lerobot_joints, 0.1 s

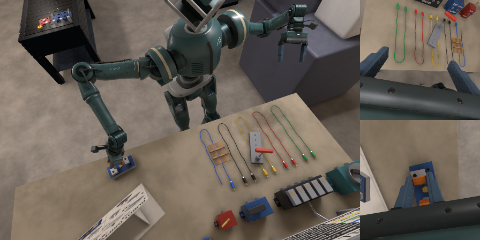R joints 56 116 -86 116 -121 66 110, 202 -644 115, -4 -50 -87, -100 9 -1, 23. L joints -11 60 53 133 -80 91 11, 343 339 321, 58 -45 -68, -42 -88 23, 110. Torso joints 484. Base. Camera 667 -466 1025, -45 22 -87, 56 83 -7
{"right_j1.pos": 55.8, "right_j2.pos": 116.4, "right_j3.pos": -85.9, "right_j4.pos": 115.6, "right_j5.pos": -121.1, "right_j6.pos": 65.7, "right_j7.pos": 110.2, "right_grip.pos": 21, "left_j1.pos": -10.7, "left_j2.pos": 60.0, "left_j3.pos": 52.5, "left_j4.pos": 133.0, "left_j5.pos": -79.7, "left_j6.pos": 91.4, "left_j7.pos": 10.6, "left_grip.pos": 100, "t1.pos": 483.6, "forward.pos": 0.0, "left.pos": 0.0, "turn_left.pos": 0.0}

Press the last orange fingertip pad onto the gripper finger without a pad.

{"right_j1.pos": 55.5, "right_j2.pos": 115.8, "right_j3.pos": -86.8, "right_j4.pos": 115.2, "right_j5.pos": -121.8, "right_j6.pos": 64.8, "right_j7.pos": 111.0, "right_grip.pos": 0, "left_j1.pos": -10.7, "left_j2.pos": 60.1, "left_j3.pos": 52.5, "left_j4.pos": 133.0, "left_j5.pos": -79.7, "left_j6.pos": 91.3, "left_j7.pos": 10.7, "left_grip.pos": 100, "t1.pos": 483.6, "forward.pos": -0.2, "left.pos": -0.1, "turn_left.pos": 0.0}
